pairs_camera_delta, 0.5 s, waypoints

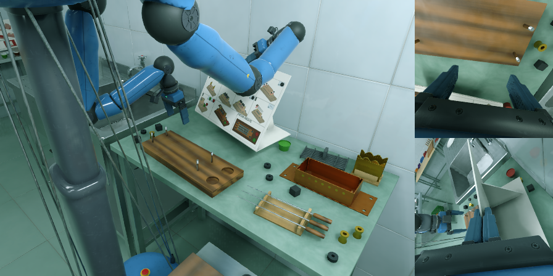R 159 -303 1194, -68 33 66, 73 19 65, 7. L -121 -89 1206, 16 76 62, -66 -39 64, 94. Base. Camera 704, 0 -86 -51

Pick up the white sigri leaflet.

R: position x=+0 y=+0 z=+0 rotation rx=-0.2 ry=-0.1 rz=+0.2 grip=-7 | L: position x=+0 y=+0 z=+0 | base forward=-12 left=+27 turn_left=-15.8
